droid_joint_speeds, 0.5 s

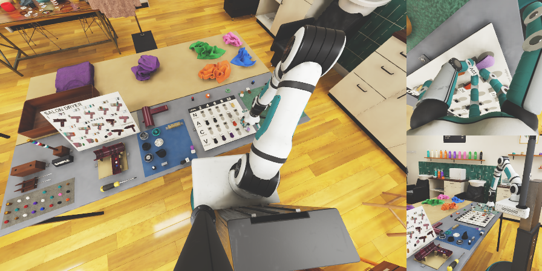R joints 24 40 122 1 15 -136, 451 -177 850, 4 -2 -100, -36 93 -3, 23, tips 0 -15 149, 105 -34 133, 10 17 146, -13 20 147, -101 -32 135. Torso joints 763. Base. Camera 4 180 1688, 42 -4 -90, -10 -100 0

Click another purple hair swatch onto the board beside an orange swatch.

[0.00, 0.09, -0.03, 0.00, -0.05, 0.00, 0.95, 0.000, 0.000, 0.000, 0.000, 0.000, 0.000, 0.000, 0.000, 0.000, 0.000, 0.000, 0.000, 0.000, 0.000, 0.000, 0.000, 0.000, 0.000, 0.000]
